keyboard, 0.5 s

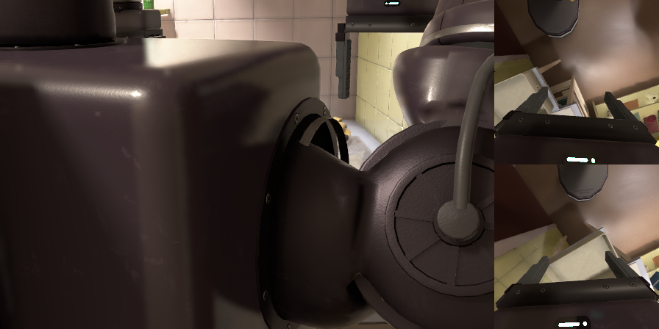R 180 108 683, 0 100 0, -91 0 42, 110. L -184 124 820, 0 100 0, -91 0 42, 110. Base. Camera 457, -1 28 96, 100 2 0

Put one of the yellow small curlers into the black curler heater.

L> a1 B 39 80 -4.8
